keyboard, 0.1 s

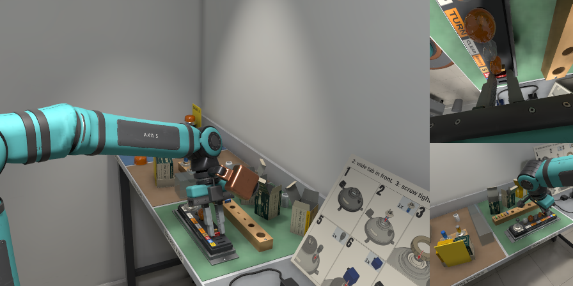R 14 585 899, 18 90 -39, 90 1 43, 18. Camera 636, 1 36 93, 100 -2 0

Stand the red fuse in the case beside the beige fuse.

> x4
